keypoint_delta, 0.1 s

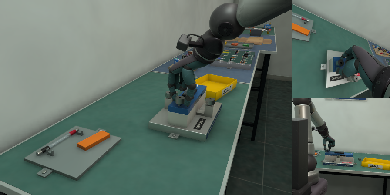R 95 245 617, 0 100 -1, -59 1 81, 18, tips 15 24 124, 15 70 126, 6 43 74, -10 41 66, -21 40 59. Camera 346, 0 36 93, 100 0 0

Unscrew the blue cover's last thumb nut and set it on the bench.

R499499499483500502516499506t500500500i500500500m500500500r500499501l500499501
